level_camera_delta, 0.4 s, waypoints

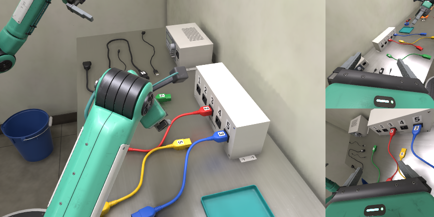R -36 395 510, 15 65 74, 58 55 -60, 110. L -206 300 909, 83 36 -43, -56 44 -71, 110. Camera 581, -1 63 78, 100 2 0

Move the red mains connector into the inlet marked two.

R545577611460537487500 L500500501500500500500
